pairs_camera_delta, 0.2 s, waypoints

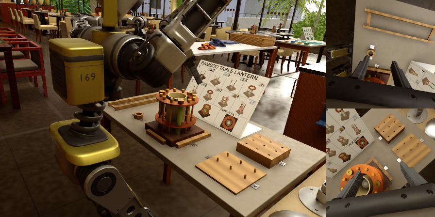R 120 -120 945, 46 78 42, 15 39 -91, 91. L -121 -209 1253, -6 92 38, 79 -19 59, 51. Base. Camera 1297, 7 -92 -38

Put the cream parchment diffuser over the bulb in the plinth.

R: position x=+19 y=+10 z=-32 rotation rx=-0.5 ry=+7.4 rz=+3.1 | L: position x=+0 y=+0 z=+0 | base forward=+0 left=+0 turn_left=+0.0
